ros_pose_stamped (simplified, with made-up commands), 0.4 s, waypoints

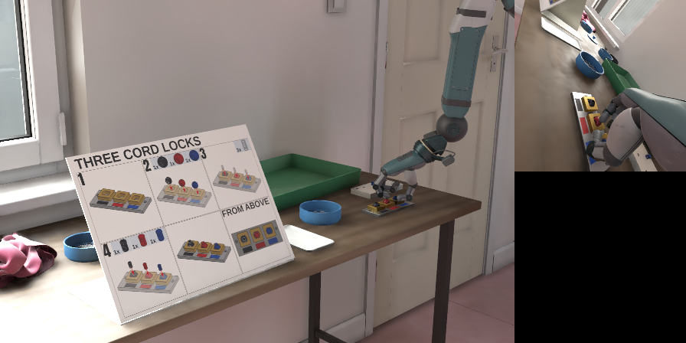R 526 28 18, 11 -3 -99, 99 7 11, 8, tips 17 30 107, 18 63 107, 6 43 74. Base. Camera 551 1752 563, 18 -95 -27, -98 -18 0
pose: {position: {x: 0.5260, y: 0.0282, z: 0.0184}, orientation: {x: 0.681, y: 0.730, z: 0.028, w: 0.050}}
gripper: {position: 0.0080}
thumb: {thumb_x: 0.0173, thumb_y: 0.0298, thumb_z: 0.1065}
index: {index_x: 0.0179, index_y: 0.0626, index_z: 0.1067}
middle: {middle_x: 0.0062, middle_y: 0.0431, middle_z: 0.0744}
base: {forward: 0.0000, left: 0.0000, turn_left: 0.000}

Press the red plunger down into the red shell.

pose: {position: {x: 0.5271, y: 0.0276, z: 0.0134}, orientation: {x: 0.680, y: 0.731, z: 0.028, w: 0.048}}
gripper: {position: 0.0091}
thumb: {thumb_x: 0.0174, thumb_y: 0.0290, thumb_z: 0.1072}
index: {index_x: 0.0172, index_y: 0.0643, index_z: 0.1080}
middle: {middle_x: 0.0061, middle_y: 0.0432, middle_z: 0.0738}
base: {forward: 0.0000, left: 0.0000, turn_left: -0.002}
